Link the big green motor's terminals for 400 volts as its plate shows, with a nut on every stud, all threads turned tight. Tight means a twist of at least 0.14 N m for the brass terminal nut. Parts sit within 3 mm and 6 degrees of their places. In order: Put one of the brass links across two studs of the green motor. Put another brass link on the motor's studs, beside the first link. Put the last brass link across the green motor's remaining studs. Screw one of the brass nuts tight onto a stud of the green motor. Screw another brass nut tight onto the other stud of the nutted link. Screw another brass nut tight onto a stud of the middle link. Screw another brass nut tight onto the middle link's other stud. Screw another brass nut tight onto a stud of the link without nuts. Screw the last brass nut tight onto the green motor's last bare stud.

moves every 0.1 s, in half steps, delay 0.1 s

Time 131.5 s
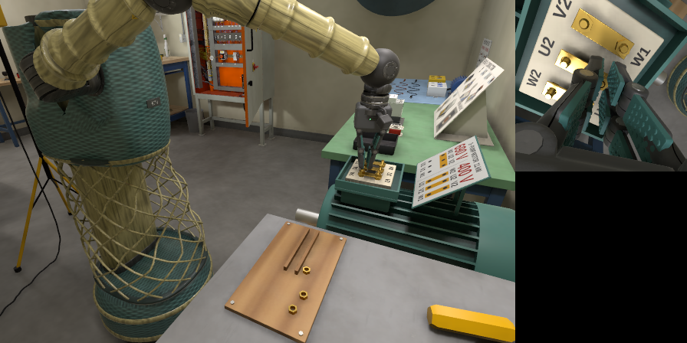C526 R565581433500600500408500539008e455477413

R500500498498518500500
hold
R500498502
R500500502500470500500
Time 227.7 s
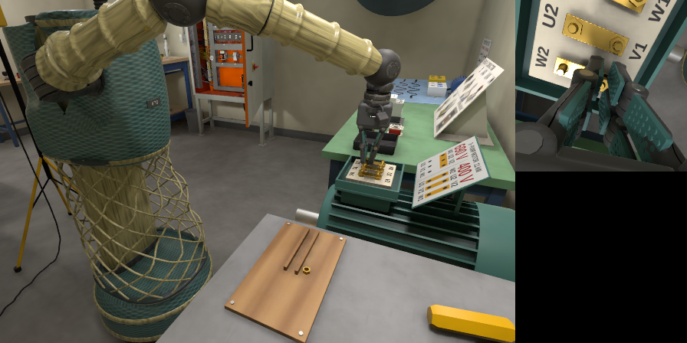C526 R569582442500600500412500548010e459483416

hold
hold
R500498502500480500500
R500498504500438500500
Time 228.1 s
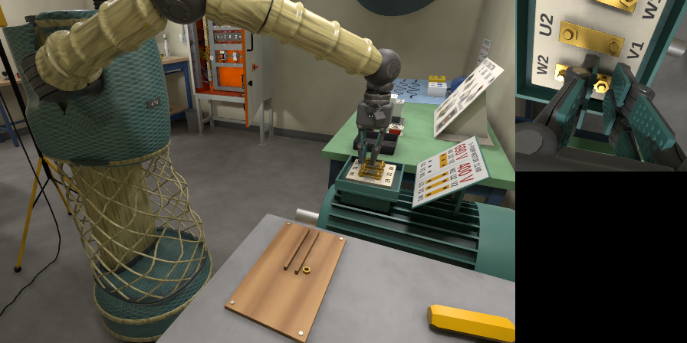C526 R569582442500600500411500545017e459483416

R500500500500408500500
R500502500500398500500
R500502500500396500500
R498500500500396502500
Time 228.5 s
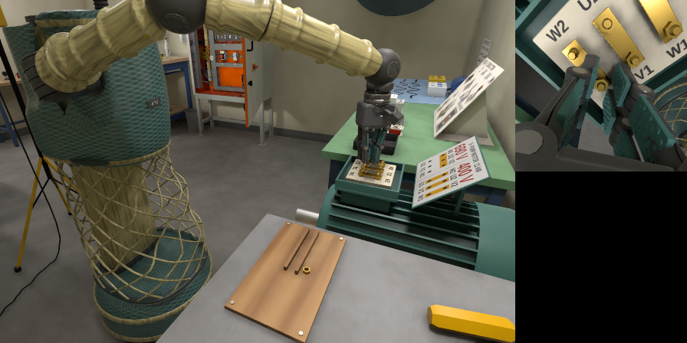C526 R569582442500600500404500472017e458489411

R498500500500396502500
R500500500500396500500
R500500502500396500500
R500500502500396500500
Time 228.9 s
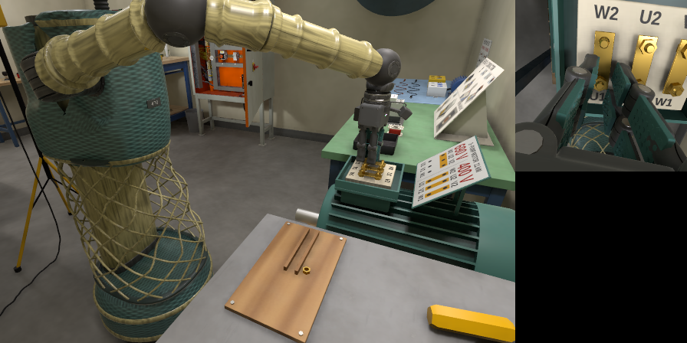C526 R569582442500600500453500412017e458494407

R500500500500398500500
R500500500500398500500
R500500500500396502500
R500500502500396502500e498528488
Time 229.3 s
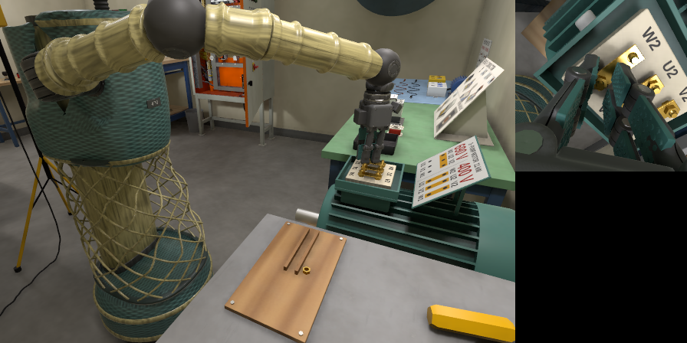C526 R569582442500600500530500405017e458499404

R500502502500396500500
R500500500500398500500
R500500500500398500500
R500500502500400500500
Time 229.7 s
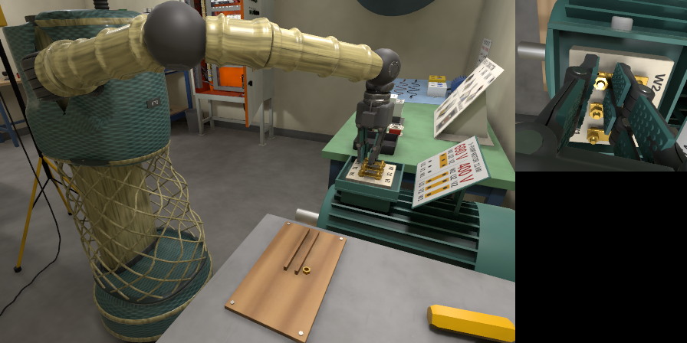C526 R569582442500600500589500454017e458504402

R500500500500402502500
R500500500500402502500
R500500500500400500500
R500500500500402500500
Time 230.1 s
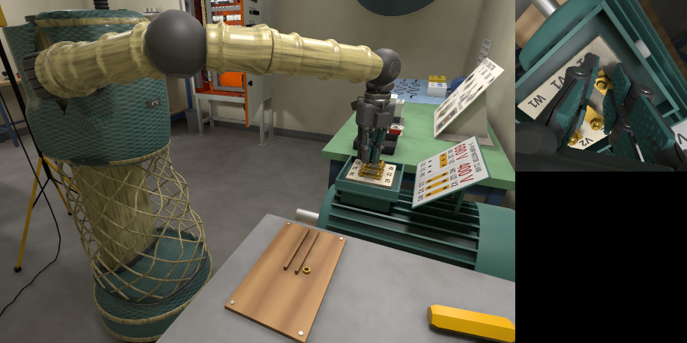C526 R569582442500600500596500528017e457507401

R500498500500402500500
R500498502500400500500
R500500502500400500500
R500500502500402502500
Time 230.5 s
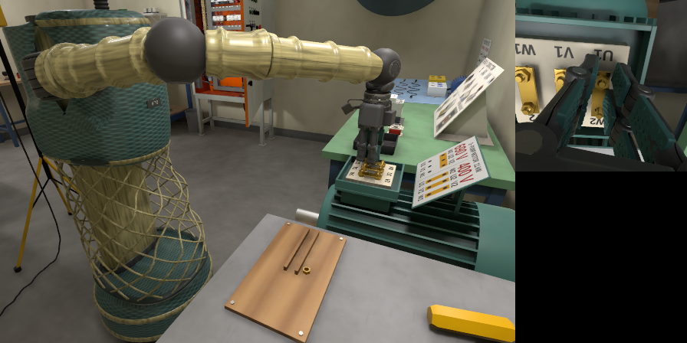C526 R569582442500600500550499587017e457510400

R498500502498416502500e500524496
R500500502500432500500
R500500500500458500500
hold
